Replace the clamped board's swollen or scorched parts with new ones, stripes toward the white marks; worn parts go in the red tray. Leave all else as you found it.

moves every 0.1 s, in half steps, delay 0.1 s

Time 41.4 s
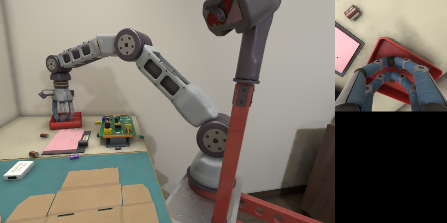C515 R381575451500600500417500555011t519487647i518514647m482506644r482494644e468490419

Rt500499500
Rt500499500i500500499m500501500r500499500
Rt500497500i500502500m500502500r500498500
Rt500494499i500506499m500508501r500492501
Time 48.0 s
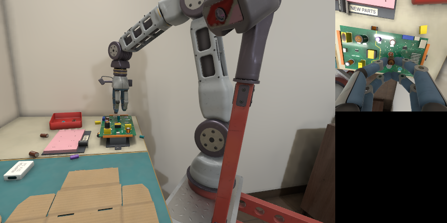C515 R446556450500600500457500590010t519488647i518513647m482505643r482495643e521454406

R410500520502526499500
R389500524502534499500
R376500526500536500500
R376500529500538500500
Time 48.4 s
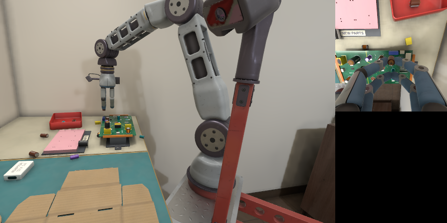C515 R429555454501600500474500597010t519488647i518513647m482505643r482495643e507459412

R376502529500538500500
R377500528501536502500
R382500525501534502500
R390500523501532502500
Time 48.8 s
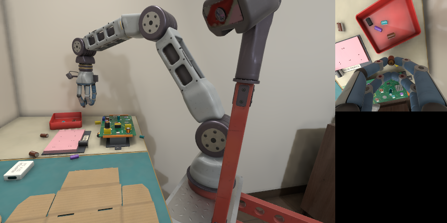C515 R403555460501600500502500600009t519488647i518513647m482505643r482495643e486473420

R410504520501526502500
R433506516501520502500
R459514510501512502500
R480524505501506502500
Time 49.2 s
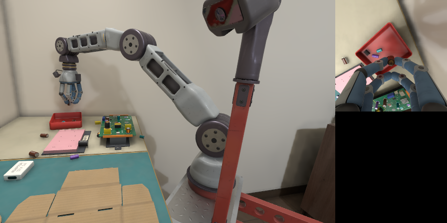C515 R383556464501600500522500598009t519488647i518513647m482505643r482495643e470490426

R492530502
R498540501
R500552500
R500560500
